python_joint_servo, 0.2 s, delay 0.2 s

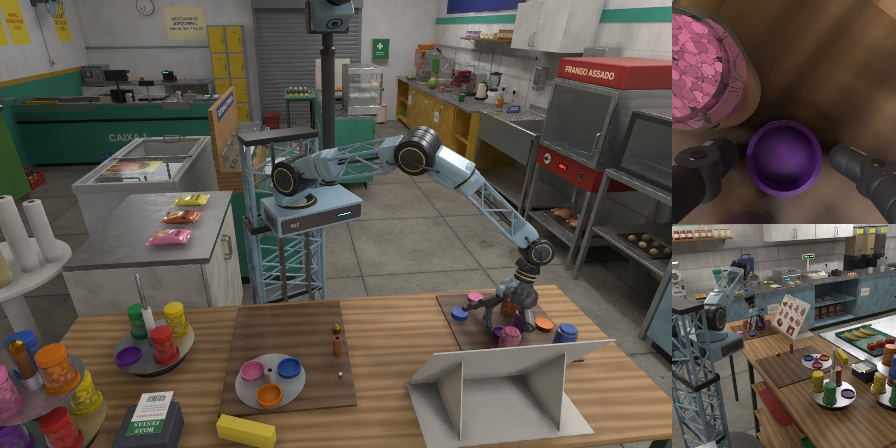R joints -28 66 15 67 -37 62 -134, 761 396 33, 6 -34 -94, -98 -19 0, 66, tips 0 -46 176, 30 125 157, 0 44 178, -30 125 157. Torso joints 649. Base. Camera 1375 -521 899, -79 42 -45, 47 88 0
arm.servo_j([-0.481, 1.150, 0.262, 1.174, -0.638, 1.087, -2.343])
arm.gripper.move(0.066)
arm.move_thumb(0.000, -0.046, 0.176)
arm.move_index(0.030, 0.125, 0.157)
arm.move_middle(0.000, 0.044, 0.178)
arm.move_ring(-0.030, 0.125, 0.157)
torso.move(0.649)
base.move(0.000, 0.000, 0.000)

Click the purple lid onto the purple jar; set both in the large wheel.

arm.servo_j([-0.480, 1.148, 0.262, 1.177, -0.638, 1.086, -2.343])
arm.gripper.move(0.056)
arm.move_thumb(0.000, -0.041, 0.176)
arm.move_middle(0.000, 0.039, 0.178)
arm.move_ring(-0.030, 0.124, 0.157)
